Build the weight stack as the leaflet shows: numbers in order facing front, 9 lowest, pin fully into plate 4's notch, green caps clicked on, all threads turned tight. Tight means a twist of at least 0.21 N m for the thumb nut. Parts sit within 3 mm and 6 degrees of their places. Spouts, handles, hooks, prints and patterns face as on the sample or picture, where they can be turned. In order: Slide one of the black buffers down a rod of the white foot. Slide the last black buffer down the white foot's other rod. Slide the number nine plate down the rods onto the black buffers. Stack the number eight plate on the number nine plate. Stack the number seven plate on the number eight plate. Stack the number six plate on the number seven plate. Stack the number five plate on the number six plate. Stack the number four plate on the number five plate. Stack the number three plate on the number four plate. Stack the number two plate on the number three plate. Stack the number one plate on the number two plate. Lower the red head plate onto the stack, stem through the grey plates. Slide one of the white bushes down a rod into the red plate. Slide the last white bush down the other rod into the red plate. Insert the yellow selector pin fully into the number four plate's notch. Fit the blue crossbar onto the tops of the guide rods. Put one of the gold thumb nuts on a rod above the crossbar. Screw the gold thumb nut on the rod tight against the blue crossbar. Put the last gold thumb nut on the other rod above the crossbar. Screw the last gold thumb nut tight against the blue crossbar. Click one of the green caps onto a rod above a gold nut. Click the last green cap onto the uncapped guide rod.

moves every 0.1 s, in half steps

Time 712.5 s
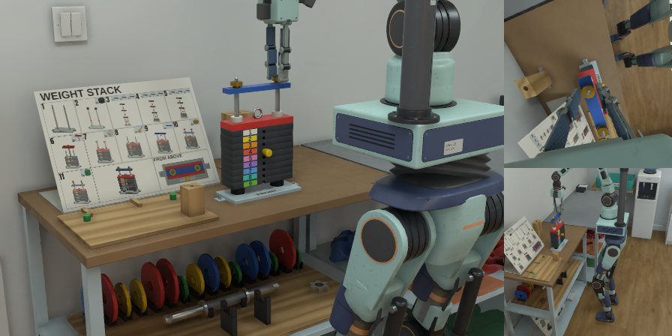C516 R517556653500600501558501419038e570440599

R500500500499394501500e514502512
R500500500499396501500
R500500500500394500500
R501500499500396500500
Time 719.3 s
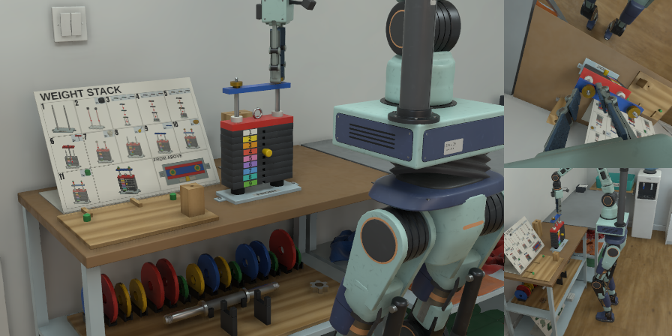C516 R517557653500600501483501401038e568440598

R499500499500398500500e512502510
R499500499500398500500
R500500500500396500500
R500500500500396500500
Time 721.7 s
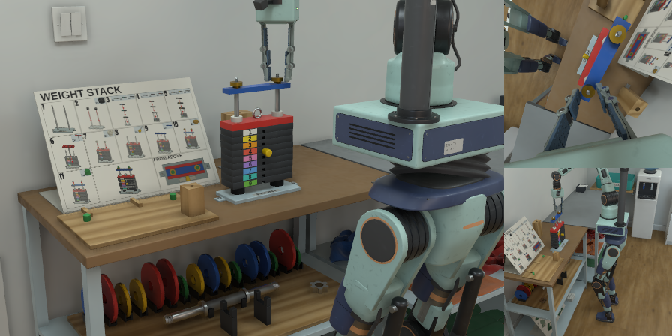C516 R517557653500600500402500519038e587447617

R499502501500396500500
R500500500500398500500
R500500500499398501500
R500500500499404501500
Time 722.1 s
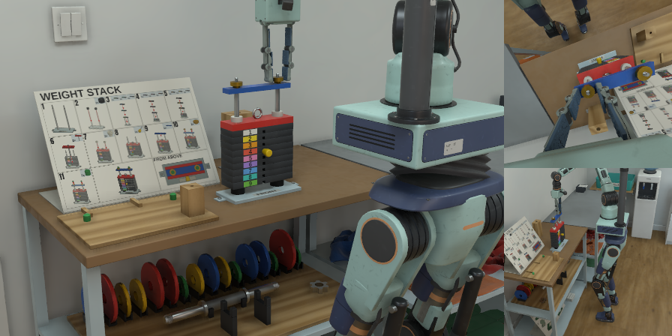C516 R517557653500600500417500445038e594453626

R499500501500442500500
R499500499500480500500
R499500499
hold
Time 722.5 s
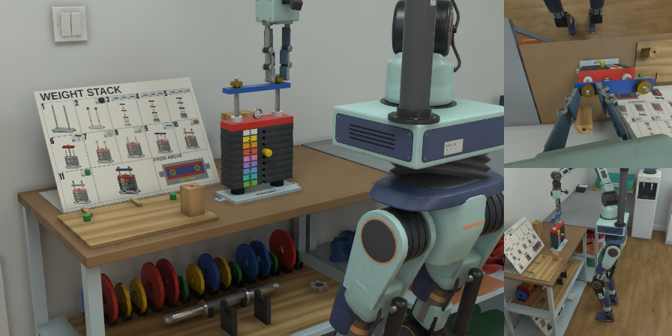C516 R517557653500600500428500431038e596456629

hold
hold
R500500500500516500462
R500500500500536500500
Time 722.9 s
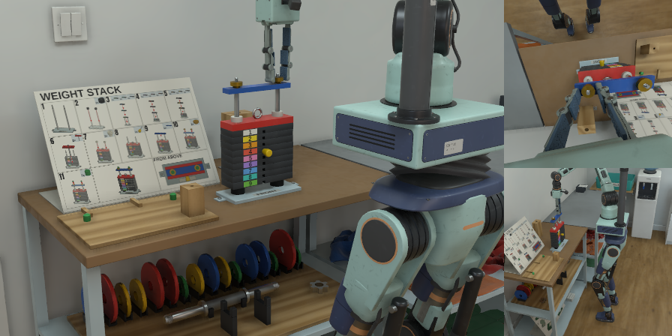C516 R517557654500600500422500437034e596455629

R500500500500564500500
R501500499500586500500
R501500499501596499500
R501500499501598499500
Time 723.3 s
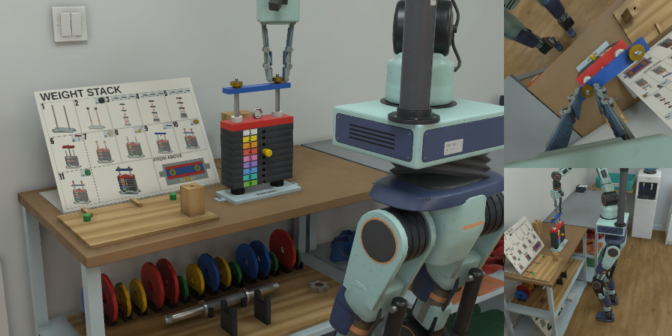C516 R517557653500600500400500497027e591450622

R500500500500600500500
R500500500499598499500e475482474
R500500500499598499500
R500500500499598499500
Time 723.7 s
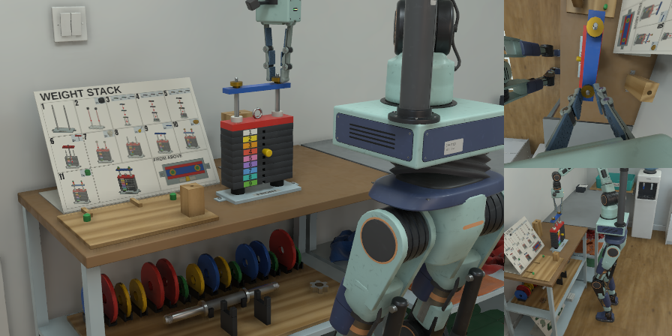C516 R517557653499600500425500566027e585445615

R500500500500598500500
R500500500500596500500
R500500500499598499500
R500500500499598499500e485496487
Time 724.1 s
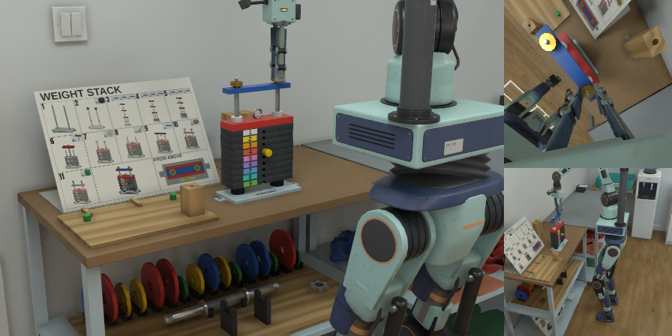C516 R517557653499600500489500599027e580443609

R500500500499598499500
R500500500500600500500
R499500501500598500500
R499500501500600500500
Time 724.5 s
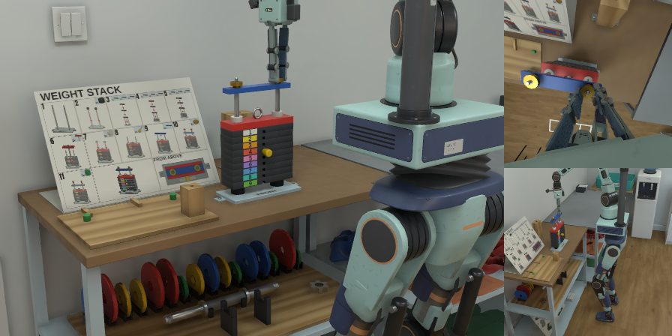C516 R517557653499600501560500580027e577441605

R499500501500598500500
R499500501500598500500
R499500501500598500500
R499500501500598500500
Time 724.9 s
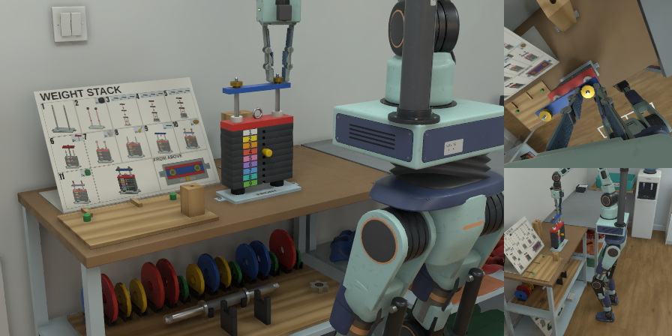C516 R517557653499600501598500518027e574441602

R500500503500600500500e494498497
R500500503500596500500
R500500503500580500500
R500500503500562500500
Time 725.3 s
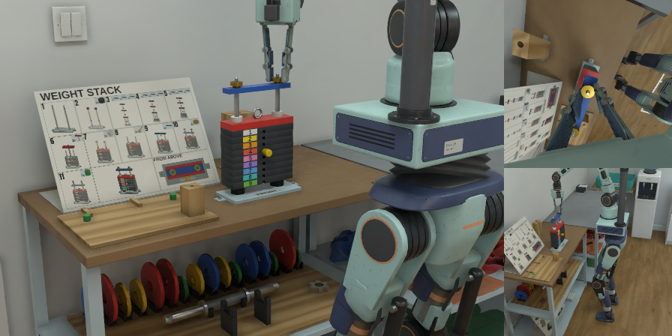C516 R517557653500600501589501455027e572440601

R500500503500554500500
R500500503500554500500
R500500503500552500500
R501500501500552500500
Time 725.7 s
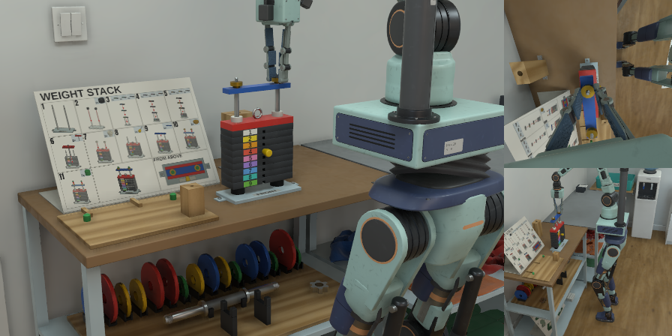C516 R517557653500600501565501424027e571440600

R501500501500554500500
R501500501500552500500
R501498501500532500500
hold
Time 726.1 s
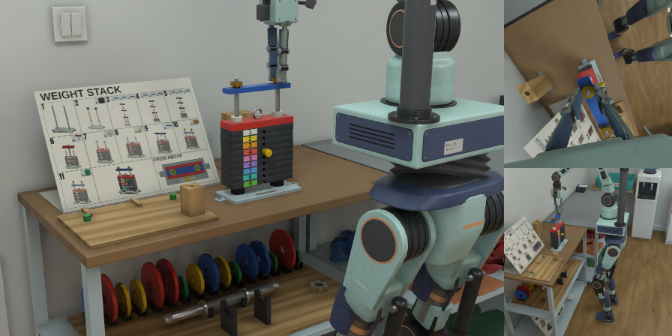C516 R517557653500600501542501409028e570440600

R499500501500504500500
hold
R499500501500504500517
hold
hold
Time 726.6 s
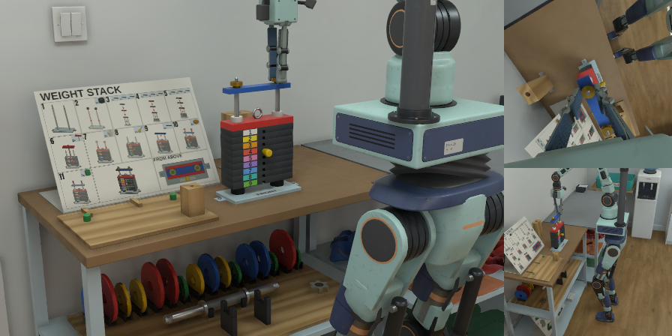C516 R517557654500600501540501408034e570440600

R501500499
hold
hold
R500496500
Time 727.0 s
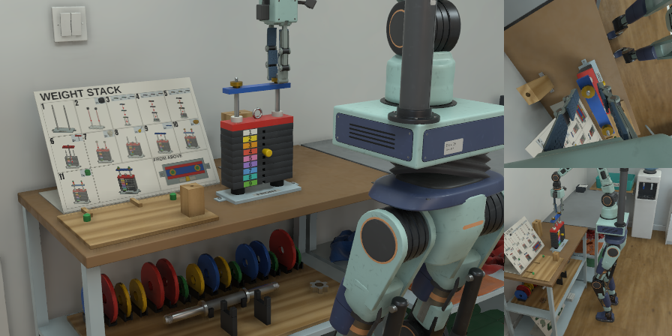C516 R517557653500600501540501408045e570440600

R497478500500496500500
R486458499501494501500
R452462501500488503500
R418476503497480503500
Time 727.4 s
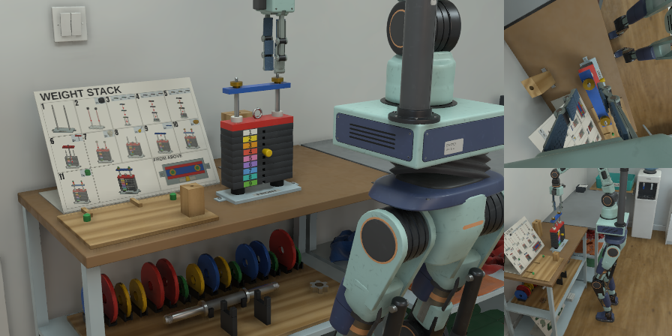C516 R513550653499600501544502410045e570440598

R399496506496476504500
R398510505497476506500e458532558
R404524499498478504500
R407538497498478504500
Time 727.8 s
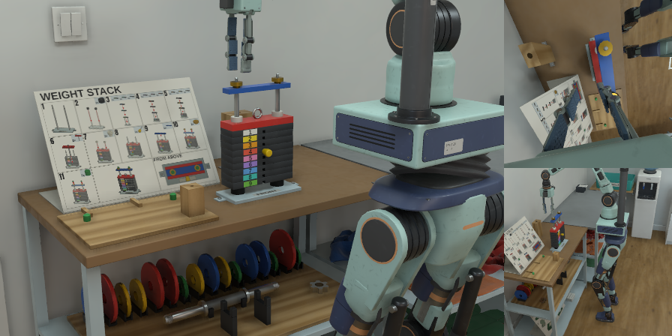C516 R491551654497600498560501420045e560446610

R415554491498480504500
R426566485500480503500
R434576476500480503500
R444580470500482503500
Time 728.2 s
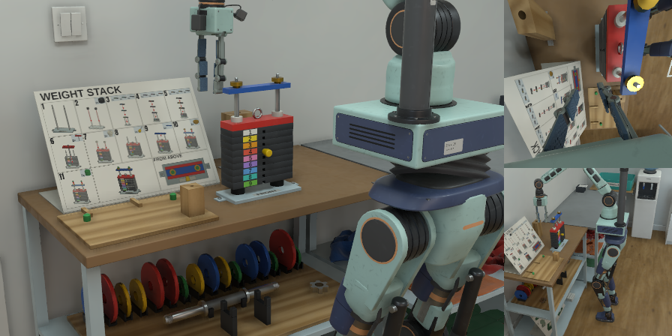C516 R474565651496600496571500430045e548456618

R453582464499482501500
R458580460500482500500
R459582456501480501500e454544512
R461580452503480500500e456542508
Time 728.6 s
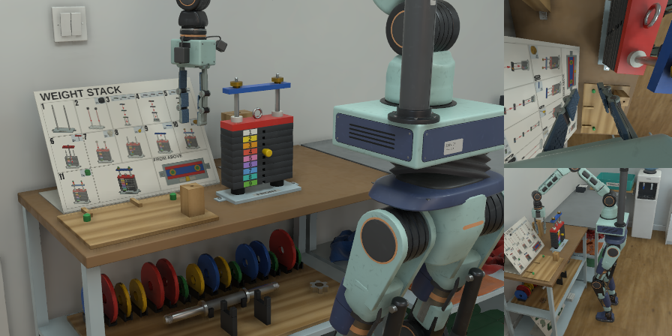C516 R464583642497600495581500441045e537466622

R465580451503480500500
R465580448503480500500
R469582449504480499500
R472580452507480499500
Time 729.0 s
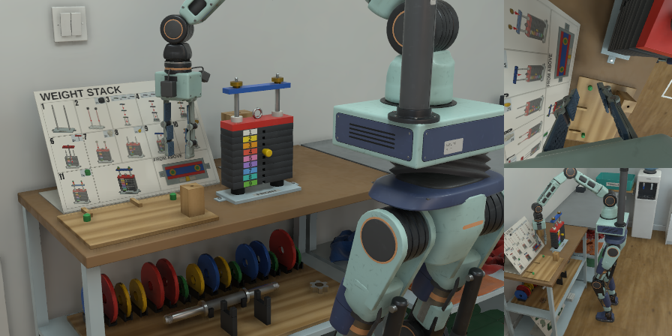C516 R457601631499600497589500454045e525476621

R477562464506484500500
R487540477504490502500
R495522488503494500500
R497510494
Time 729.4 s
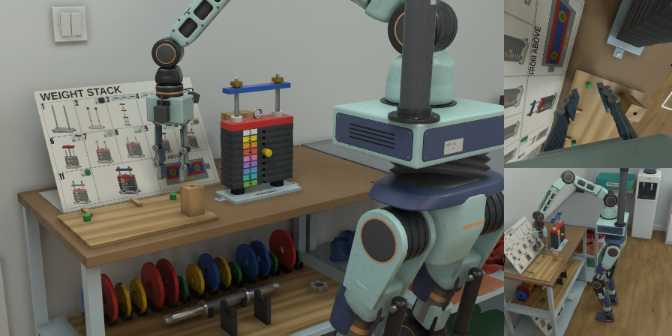C516 R453612625500600501593501462045e518482617

R499504499
hold
R500500500
hold
hold
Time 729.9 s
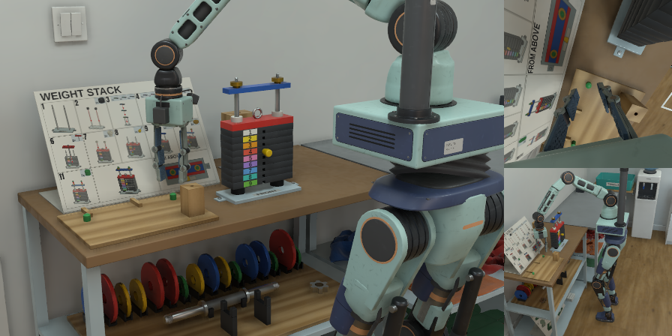C516 R453612625500600501593501462045e518483617

R501524499500500500491
R501548499
R501550499
R500538500
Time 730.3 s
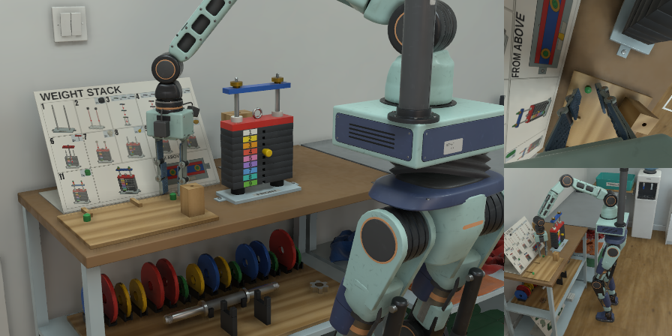C516 R453621625500600501593501462036e515487618

R499520499
hold
R500500500
hold
R500500500500500500464
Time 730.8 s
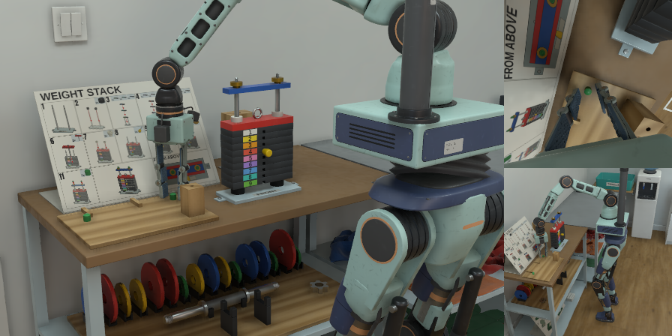C516 R453623625500600501593501462036e514489618

hold
hold
hold
hold
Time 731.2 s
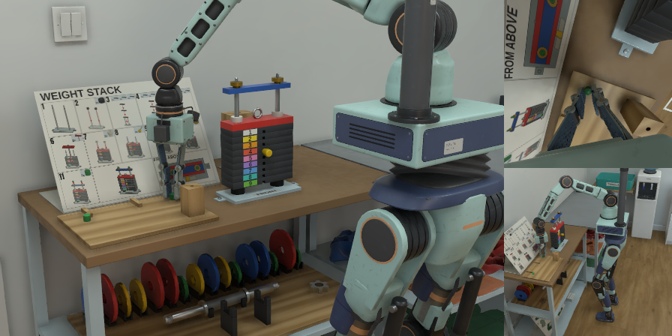C516 R453623625500600501593501462015e514489618

hold
R501496501
R504474502501498501500e514482506
R508448503501496501500e527462505
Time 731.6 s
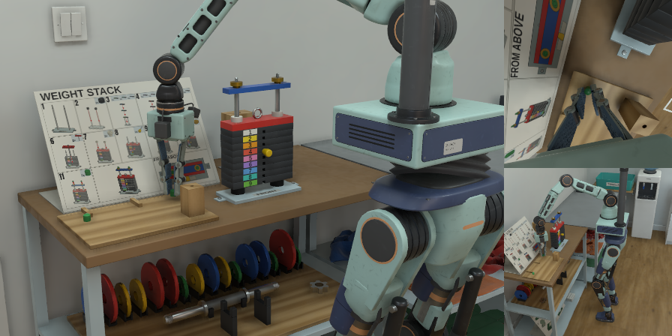C516 R453619625499600502593502463015e515487618

R518424508500492500500
R525408512500490497500
R526400514500488497500
R528400515500486497500
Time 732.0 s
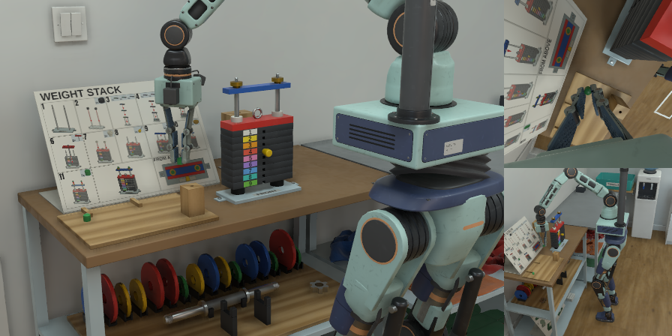C516 R459598628499600502596502471015e525474617

R528402518501484499500
R528404521501482499500
R529402522500482497500e557454502
R529404525499482499500
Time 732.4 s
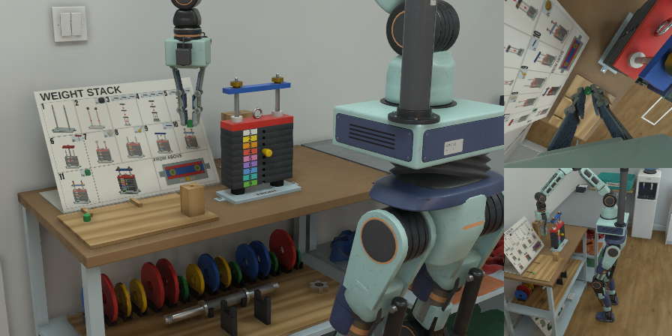C516 R465577632499600503599501484015e537461616

R533406529499482499500
R537410528499484499500
R546412526499484499500
R554418523499484499500
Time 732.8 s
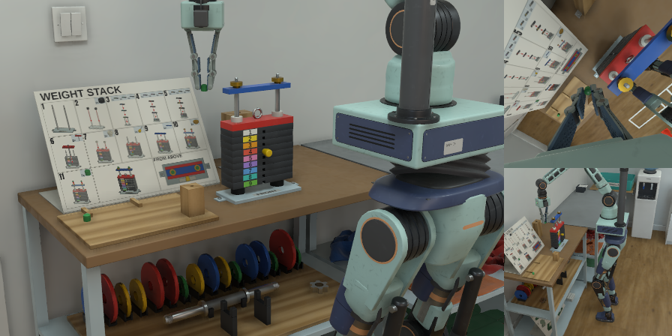C516 R474557638499600502600501497015e550452614

R569430518497486500500
R577442513497490500500
R568466505499494499500
R548486499499496499500
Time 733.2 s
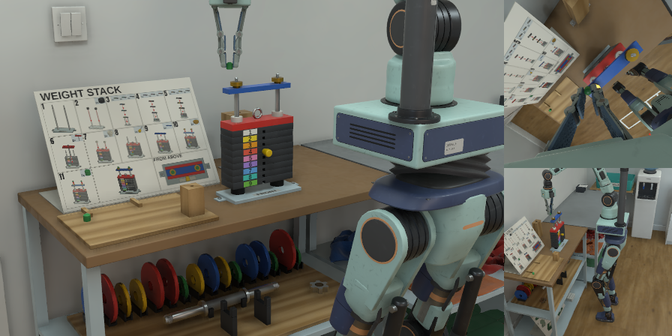C516 R489546640498600501600502504015e564444606

R526496498
R513498499
R506500500
hold
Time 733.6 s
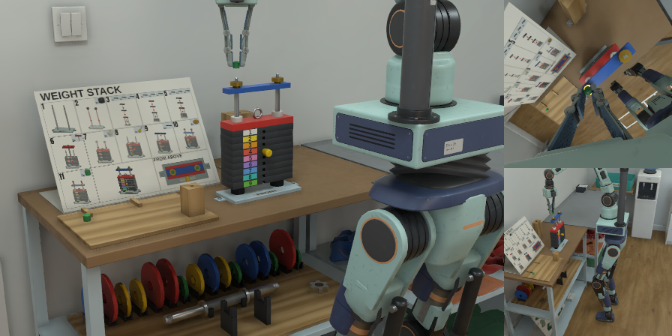C516 R492546640499600501600501504015e566442604

hold
hold
hold
R499514487500498500500
R499528476
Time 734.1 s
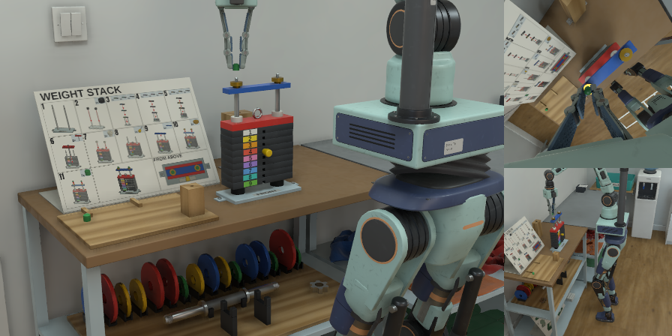C516 R492548638499600501600501505015e566442604

R501532480
R500524494
R500514500499500499500
hold
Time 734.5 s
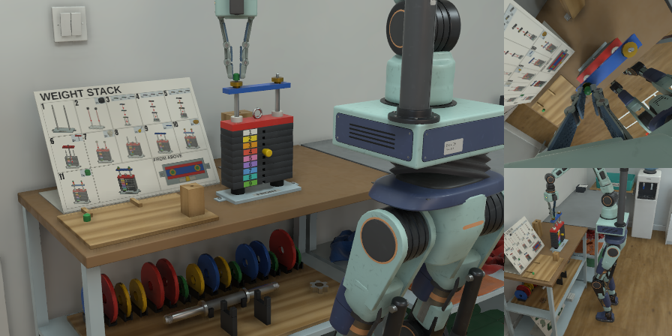C516 R492553637500600500600500505015e564443605

hold
hold
R500506500
R500512500
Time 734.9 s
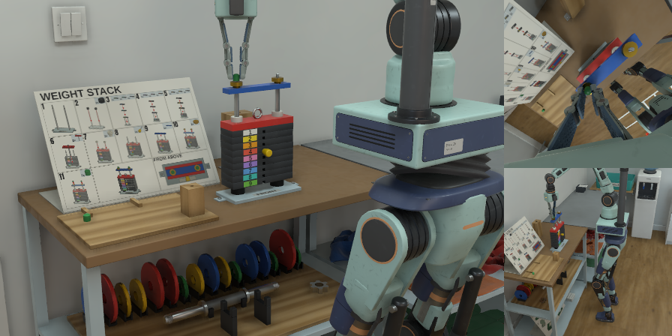C516 R492553637499600500600501505015e564443605

R500514500
R500520500
R500526500
R499528501
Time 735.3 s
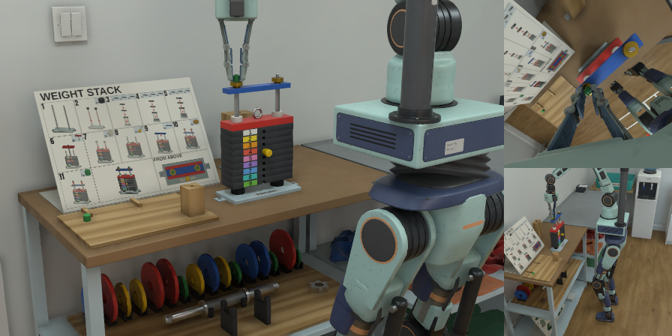C516 R492554637499600501600501505016e564443605

R499526501e498508515
Re501506513
hold
hold
R500514500
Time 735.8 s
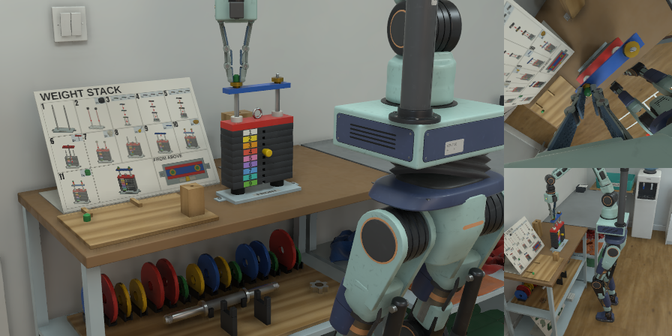C516 R492555637500600501600500505015e564444606

R500510500
R500504500
R500500500
hold
hold
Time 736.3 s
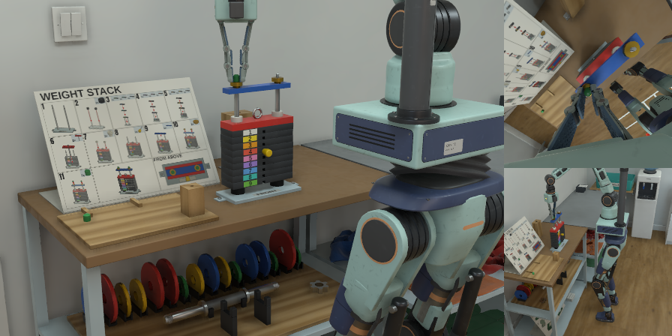C516 R492555637500600500600500505015e564444606

hold
R499498501
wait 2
R500498500501500501521
hold
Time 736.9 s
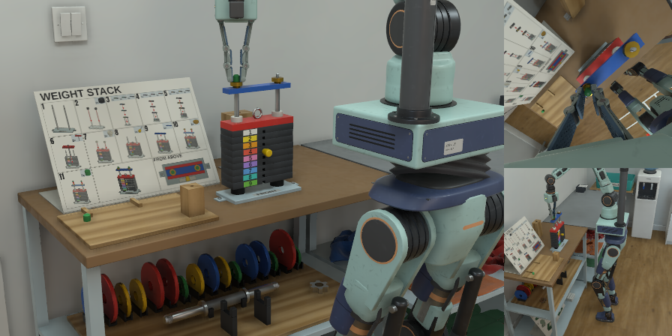C516 R492554637499600501600501505021e564444606

R500498500
hold
hold
hold
R500492500
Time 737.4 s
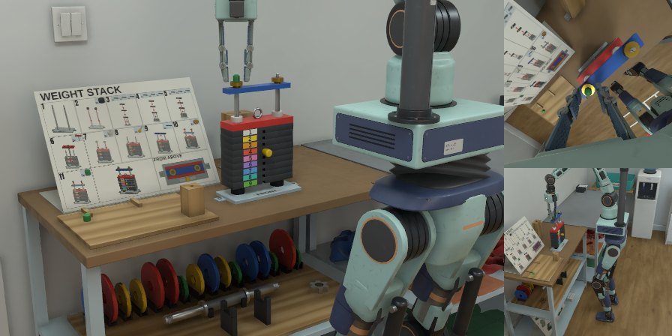C516 R492554637499600501600501505036e564443606

R500474500
R500460500
R500460500
R500472500
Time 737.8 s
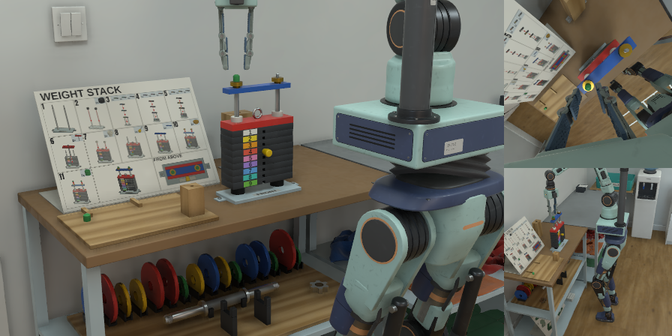C516 R492546637499600501600501505036e566442603

R500488500
hold
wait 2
R501500501
R504500504 B500502500
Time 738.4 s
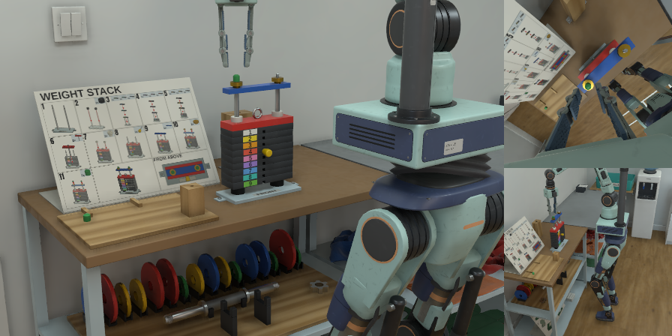C516 R492545637499600501600501505036e566442602

R507500507 B500505500
R510500507 B499508500
R512500510 B499510500
R518500513 B499511500
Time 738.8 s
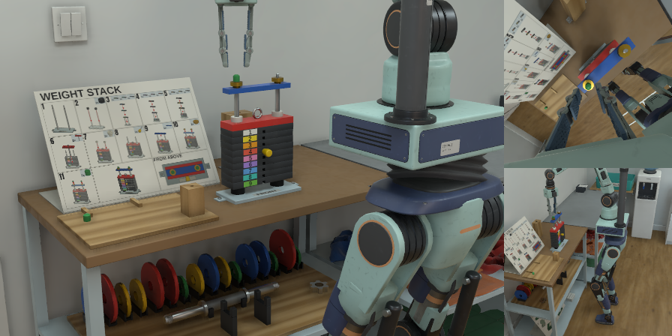C516 R492545637499600501600501505036e565441600

R519500518 B499512500
R521500519 B498514500
R523500519 B498515500
R525500518 B498515500
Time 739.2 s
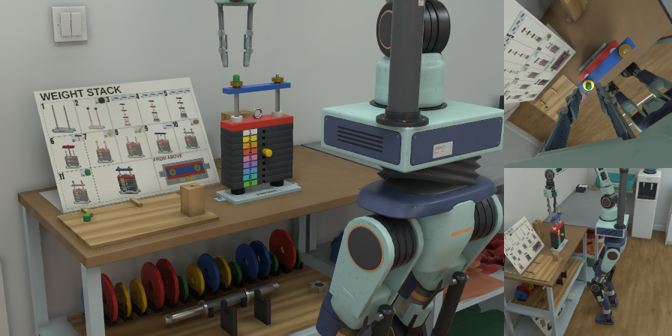C516 R492545637499600501600501505036e562441595

R523500519 B498515500
R521500519 B499514500
R519500518 B499513500
R519500518 B499512500
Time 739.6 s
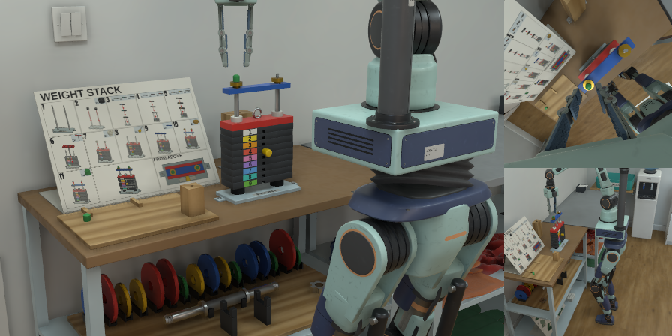C516 R492545637499600501600501505036e559440591

R518500513 B499511500
R514500509 B499509499
R511502509 B499507499
R507500507 B499505500
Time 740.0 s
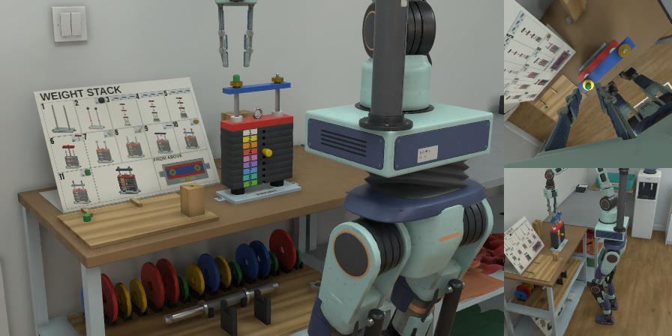C516 R492545637499600501600501505036e557440588

R504500504
hold
hold
hold
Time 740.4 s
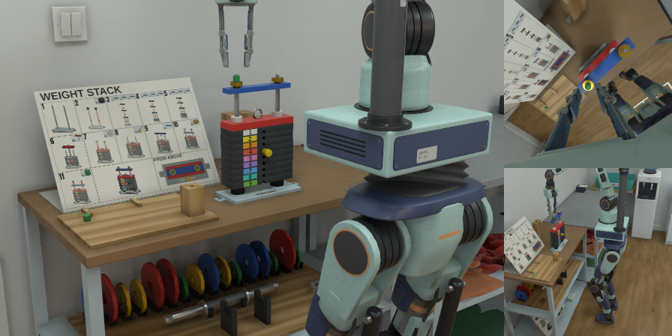C516 R492545637499600501600501505036e557440588

hold
R478492485497498500500
R452486471496498501500
R426498459493498501500
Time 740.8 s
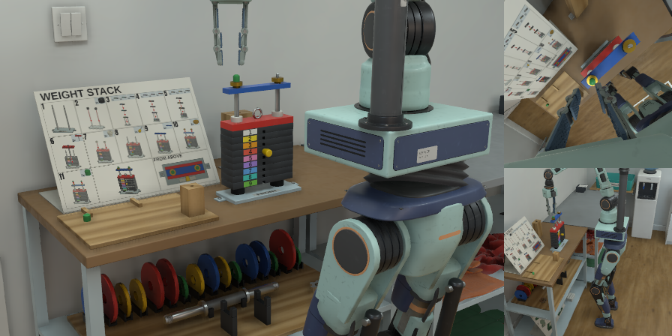C516 R487544634499600499600501506036e555441589

R415516453491498503500
R413536453490498504500
R415550456491498503500
R419560460493500504500
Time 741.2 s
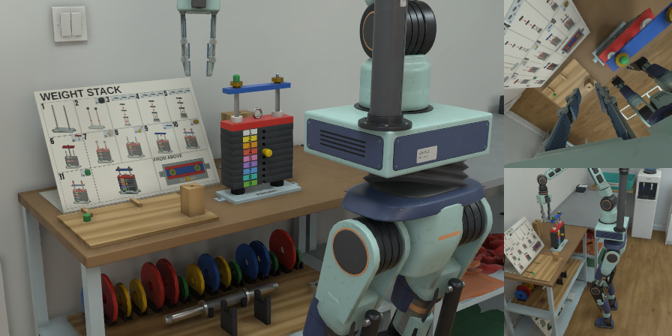C516 R468551624498600492600503507036e545447598

R422566463496500504500
R426568465497500503500
R426572462e437550529
R429572462e436550522
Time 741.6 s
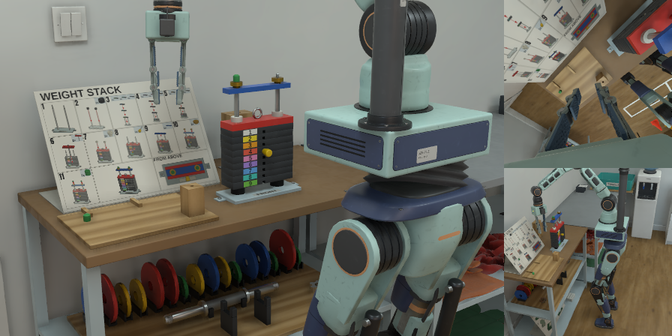C516 R451566616497599490600504507036e530457605

R429572462
R428570461503498503500
R429570459504496502500
R429570456506496500500
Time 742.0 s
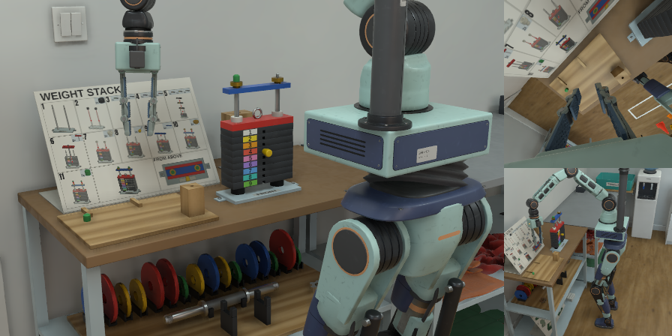C516 R436582607497600491600503509036e514469605

R429570456506498500500
R431570458507498502500
R434572458508496500500
R434574455508496500500
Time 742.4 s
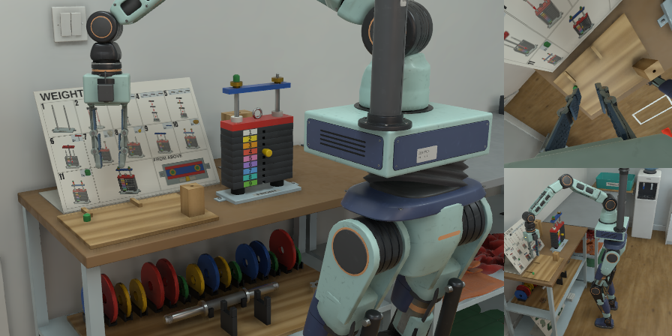C516 R421598597499600495599502512036e498484598

R439574458508498500500
R453560470507498502500
R468540480504498502500
R483522491
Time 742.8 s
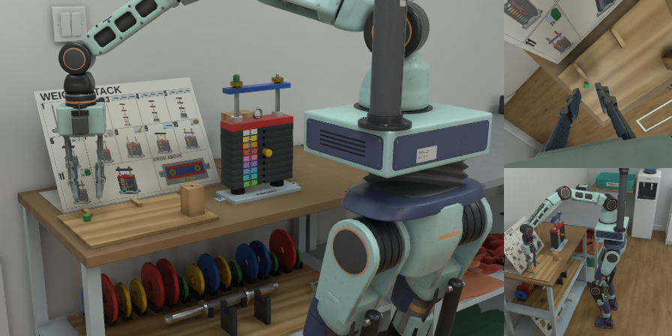C516 R410611590500600500599500513036e488498590

R493510496501500501500
hold
hold
R499500501
